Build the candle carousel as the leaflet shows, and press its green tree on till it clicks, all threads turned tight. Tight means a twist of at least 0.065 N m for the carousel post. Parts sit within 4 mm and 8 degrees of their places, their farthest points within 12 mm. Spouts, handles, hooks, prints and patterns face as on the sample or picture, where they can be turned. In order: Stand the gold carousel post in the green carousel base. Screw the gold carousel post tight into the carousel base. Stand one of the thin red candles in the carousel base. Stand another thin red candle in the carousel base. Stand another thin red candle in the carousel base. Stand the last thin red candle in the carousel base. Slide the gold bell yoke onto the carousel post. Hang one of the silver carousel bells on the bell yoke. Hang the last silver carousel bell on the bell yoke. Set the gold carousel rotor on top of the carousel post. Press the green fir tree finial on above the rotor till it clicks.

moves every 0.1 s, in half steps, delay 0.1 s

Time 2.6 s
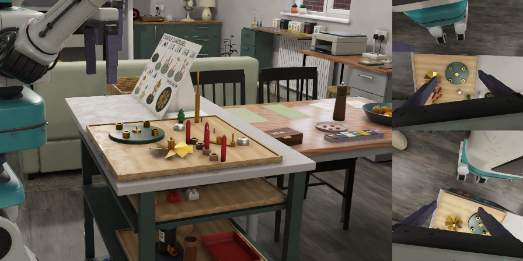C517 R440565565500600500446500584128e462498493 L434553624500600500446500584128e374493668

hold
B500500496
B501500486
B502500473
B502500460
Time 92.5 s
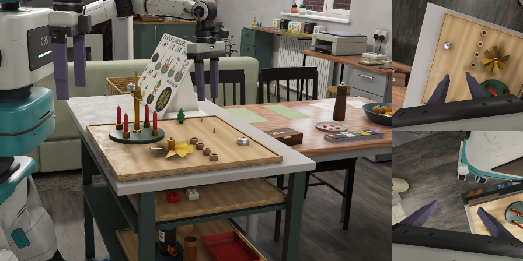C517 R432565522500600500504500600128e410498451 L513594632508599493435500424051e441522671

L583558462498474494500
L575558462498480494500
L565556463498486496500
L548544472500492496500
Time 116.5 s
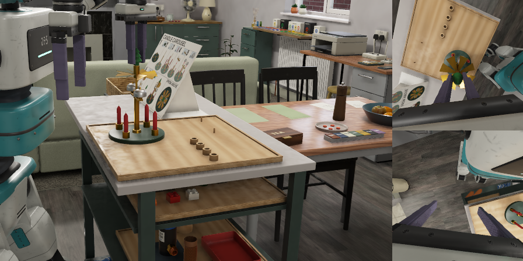C517 R432564522500600500504500600128e410498451 L455565631500600499438500421031e412517691

L500524500
L500530500
hold
hold
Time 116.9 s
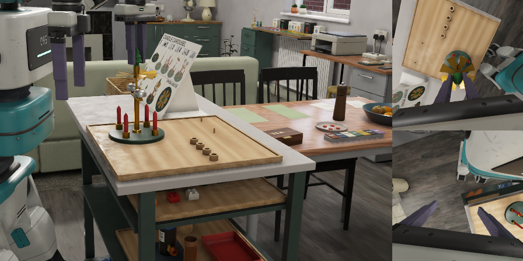C517 R431565522500600500504500600128e410498451 L455565631501600500439501421032e412517691

hold
L498518502
L498508502
L498498500
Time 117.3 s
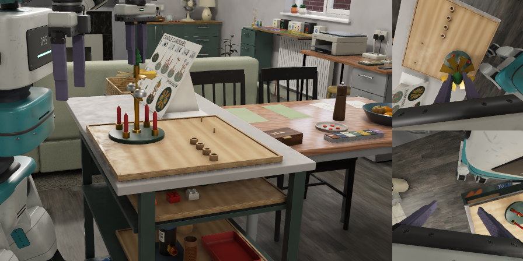C517 R432565522500600500504500600128e410498450 L455565631501600500439500421031e412517691

L498492500
L498490500
L498492500
hold
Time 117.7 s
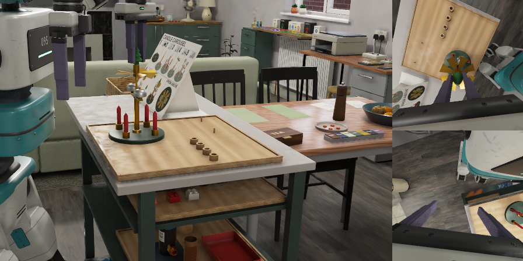C517 R432565522500600500504500600128e410499450 L455564631500600499438500421031e412517690

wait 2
L500502500
L500506500
L500508500
L498506500500500500513
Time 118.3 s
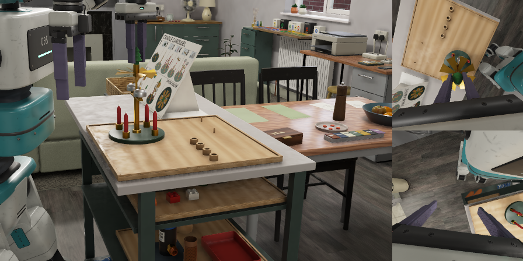C517 R432564522500600500504500600128e410498451 L455565631500600500438500421031e412517690

hold
hold
hold
L500500500
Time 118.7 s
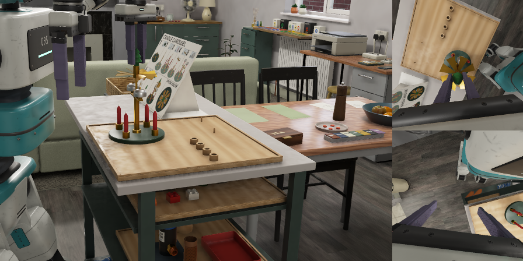C517 R432565522500600500504500600128e410498451 L454565631500600500438500421042e412517691

hold
L500498500
L500486500
L500470500e496482494
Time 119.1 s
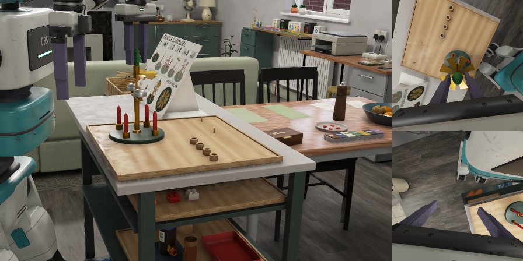C517 R432565522500600500504500600128e410498451 L454565631500600499438500421044e412517691

L498448500
L490428499500500500540
L474420498500500500540
L460422495500500500540
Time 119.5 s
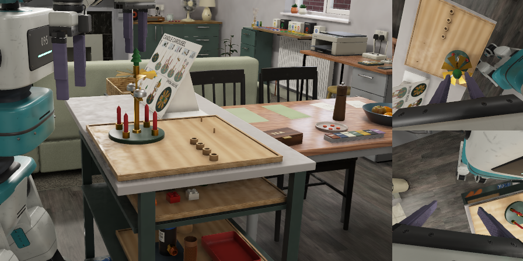C517 R432565522500600500504500600128e410498451 L454554631500600499438500421044e411512689

L452436494500500500540
L450452496500500500540e478478494
L460470497502500502523e480484498
L472486498e488492499
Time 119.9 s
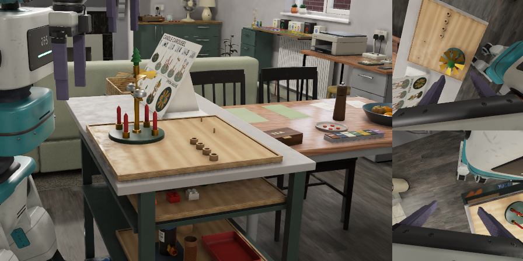C517 R432565522500600500504500600128e410498451 L444540630501600499438500421085e408507687

L484500499e494498502
L492504499
L498504500
hold
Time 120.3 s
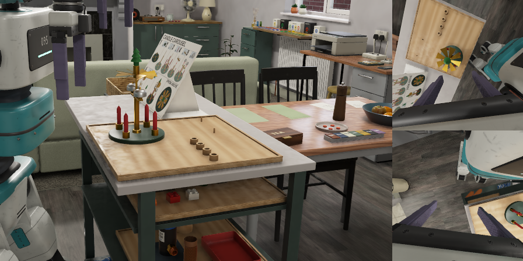C517 R432564522500600500504500600128e410498451 L440538630500600500438500421090e406506687

hold
hold
hold
hold
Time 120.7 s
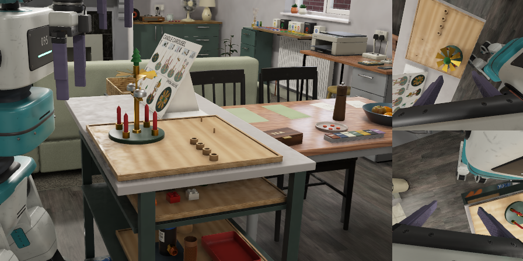C517 R432565522500600500504500600128e410498451 L440539630500600500438500421090e406506687

hold
hold
hold
hold
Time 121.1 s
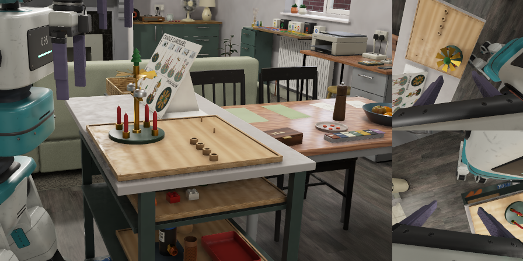C517 R432565522500600500504500600128e410498451 L440539630500600500438500421090e406506687

done
